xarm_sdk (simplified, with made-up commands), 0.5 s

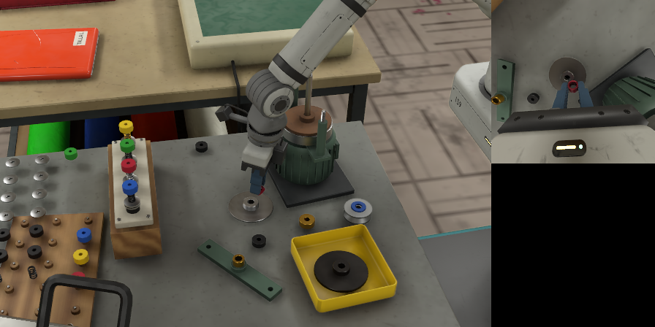R 671 116 57, 8 -5 -100, -53 -85 0, 19. Base. Camera 920 1184 1020, -16 -75 -64, -98 21 0
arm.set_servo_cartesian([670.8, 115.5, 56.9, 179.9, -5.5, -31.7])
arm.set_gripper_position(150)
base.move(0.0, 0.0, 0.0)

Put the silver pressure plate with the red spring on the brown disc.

arm.set_servo_cartesian([678.8, 120.2, 57.1, 179.7, -26.9, -57.0])
arm.set_gripper_position(0)
